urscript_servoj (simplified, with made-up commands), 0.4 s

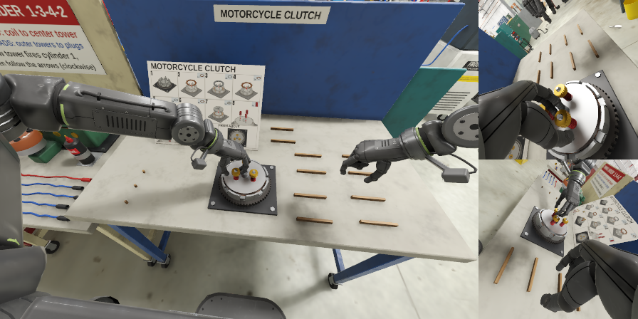R joints 110 79 -107 118 116 -59 -37, 425 -251 152, 0 0 -100, 34 94 0, 27, tips 13 12 105, 12 66 105, 5 37 62, -8 34 55, -18 33 50. L joints 113 41 -122 117 97 -31 2, 450 55 97, 0 1 -100, -36 93 1, 31, tips 13 -18 105, 20 -61 105, 6 -61 105, -8 -34 55, -18 -32 48. Torso joints 691. Base. Camera 132 7 509, 66 7 -75, 10 -99 0
right: servoj([1.9284, 1.3732, -1.8716, 2.0584, 2.0259, -1.0362, -0.6493])
right: rq_move(171)
right: set_thumb([0.013, 0.012, 0.105])
right: set_index([0.012, 0.066, 0.105])
right: set_middle([0.005, 0.037, 0.062])
right: set_ring([-0.008, 0.034, 0.055])
right: set_little([-0.018, 0.033, 0.050])
left: servoj([1.9666, 0.7182, -2.1303, 2.0477, 1.6914, -0.5467, 0.0313])
left: rq_move(158)
left: set_thumb([0.013, -0.018, 0.105])
left: set_index([0.020, -0.061, 0.105])
left: set_middle([0.006, -0.061, 0.105])
left: set_ring([-0.008, -0.034, 0.055])
left: set_little([-0.018, -0.032, 0.048])
set_torso([0.691])
set_base([0.000, 0.000, 0.0000])

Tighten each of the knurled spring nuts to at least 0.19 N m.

right: servoj([1.9284, 1.3728, -1.8714, 2.0571, 2.0265, -1.0366, -0.6500])
right: rq_move(170)
right: set_thumb([0.012, 0.012, 0.105])
right: set_middle([0.004, 0.037, 0.062])
right: set_little([-0.018, 0.032, 0.050])
left: servoj([2.0089, 0.6785, -2.0992, 2.1529, 1.1844, -0.7203, 0.9452])
left: set_index([0.021, -0.062, 0.105])
left: set_middle([0.005, -0.061, 0.105])
left: set_ring([-0.009, -0.034, 0.055])
left: set_little([-0.018, -0.032, 0.049])
set_base([0.000, 0.000, 0.0002])
